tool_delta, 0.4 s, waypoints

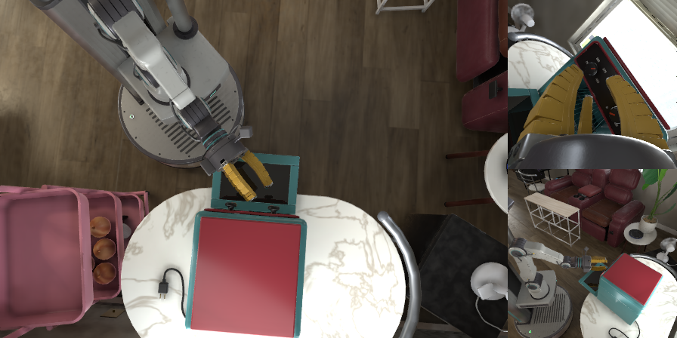R 3 853 29, 62 4 -79, -31 -90 -29, 45. Camera 1832, -1 99 10, 100 1 0

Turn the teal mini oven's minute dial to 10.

R475506478538483462499
